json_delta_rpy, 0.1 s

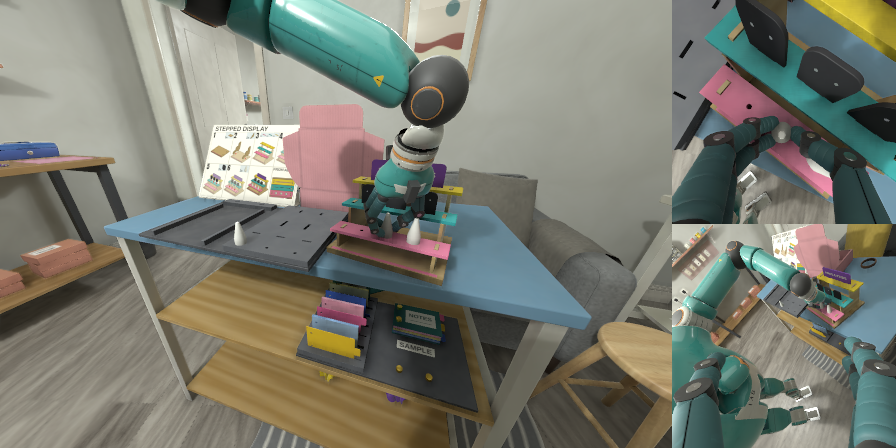R 382 -94 410, -8 83 -55, 88 -20 -44, 126, tips 0 -75 146, 12 74 147, -12 74 147. L 522 281 74, 27 34 -90, 77 -63 0, 12, tips 0 14 145, 12 -14 146, -12 -16 147. Base. Head 46 23. Camera 172 66 250, 64 66 -40, 72 -70 0

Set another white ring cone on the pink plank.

{"left": {"position": {"x": -0.1, "y": 0.1, "z": 0.4}, "grip": 0.03, "thumb": {"thumb_x": 0.0, "thumb_y": 20.0, "thumb_z": 10.4}, "index": {"index_x": 0.0, "index_y": -14.4, "index_z": 5.9}, "middle": {"middle_x": 0.0, "middle_y": -17.9, "middle_z": 7.5}}}
